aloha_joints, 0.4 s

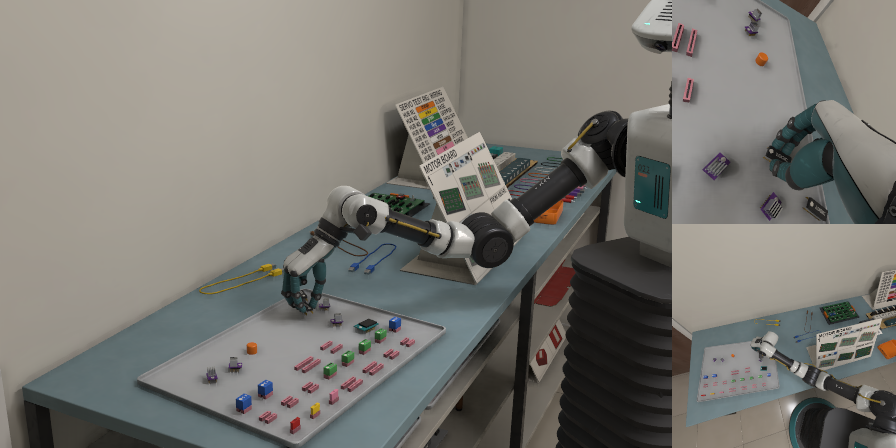R joints 50 13 68 13 -77 -6, 674 -331 36, 0 0 -100, 100 2 0, 11, tips 15 33 125, 24 59 126, 7 59 126, -10 40 61, -21 40 55. Torso joints 280. Base. Camera 1292 1087 722, -41 -85 -31, -90 44 0
[0.876, 0.219, 1.192, 0.233, -1.343, -0.099, 0.11, 0.015, 0.033, 0.125, 0.024, 0.059, 0.126, 0.007, 0.059, 0.126, -0.010, 0.040, 0.061, -0.021, 0.040, 0.055, 0.280, 0.000, 0.000, 0.000]

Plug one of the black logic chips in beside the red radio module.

[1.060, 0.283, 1.096, 0.287, -1.497, -0.138, 0.00, 0.016, 0.041, 0.122, 0.023, 0.054, 0.125, 0.006, 0.055, 0.124, -0.011, 0.041, 0.057, -0.021, 0.041, 0.052, 0.280, 0.000, 0.000, 0.000]
